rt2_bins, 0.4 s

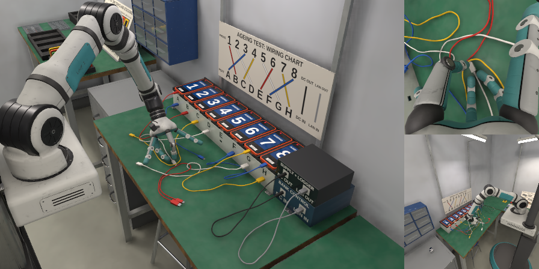R 495 176 22, -2 -64 -76, 3 76 -64, 23, tips 0 -20 146, 110 -36 132, 12 15 146, -12 15 146, -112 -37 130. Base. Camera 29 -805 861, 43 70 -57, 85 -53 -1

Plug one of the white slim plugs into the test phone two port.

0 128 130 125 128 128 128 234 128 133 126 126 129 130 125 124 126 131 124 126 130 129 129 128 128 128
